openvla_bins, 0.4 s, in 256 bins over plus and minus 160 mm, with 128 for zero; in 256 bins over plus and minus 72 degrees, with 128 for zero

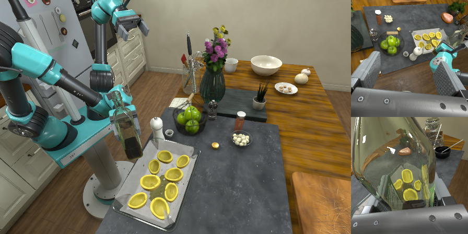R -164 54 646, 34 71 -62, -94 26 -21, 62. L -164 -347 779, 60 79 -13, -70 43 -57, 94. Camera 674, -5 -75 -66

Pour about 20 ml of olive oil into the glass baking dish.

127 130 127 130 128 131 140 128 128 128 128 128 128 255
